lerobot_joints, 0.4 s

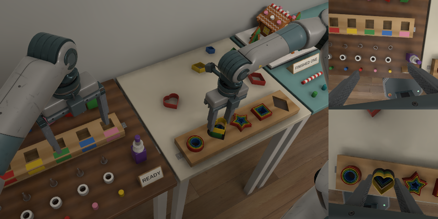R joints 106 49 -99 130 -81 85 -88, 460 -217 79, 0 0 -100, -20 -98 0, 58. L joints 115 36 -92 95 112 -101 60, 594 195 253, 0 0 -100, 0 -100 0, 128. Torso joints 570. Base. Camera 147 314 865, 47 -42 -78, -65 -76 2
{"right_j1.pos": 105.5, "right_j2.pos": 49.0, "right_j3.pos": -99.4, "right_j4.pos": 130.4, "right_j5.pos": -81.0, "right_j6.pos": 85.3, "right_j7.pos": -88.4, "right_grip.pos": 45, "left_j1.pos": 115.3, "left_j2.pos": 36.2, "left_j3.pos": -92.4, "left_j4.pos": 95.0, "left_j5.pos": 111.6, "left_j6.pos": -100.5, "left_j7.pos": 60.4, "left_grip.pos": 100, "t1.pos": 570.1, "forward.pos": 0.0, "left.pos": 0.0, "turn_left.pos": 0.0}

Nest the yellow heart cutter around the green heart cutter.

{"right_j1.pos": 103.9, "right_j2.pos": 49.1, "right_j3.pos": -100.1, "right_j4.pos": 130.4, "right_j5.pos": -83.0, "right_j6.pos": 84.5, "right_j7.pos": -88.4, "right_grip.pos": 43, "left_j1.pos": 115.4, "left_j2.pos": 36.2, "left_j3.pos": -92.4, "left_j4.pos": 95.0, "left_j5.pos": 111.6, "left_j6.pos": -100.5, "left_j7.pos": 60.4, "left_grip.pos": 100, "t1.pos": 570.1, "forward.pos": 0.0, "left.pos": 0.0, "turn_left.pos": 0.0}
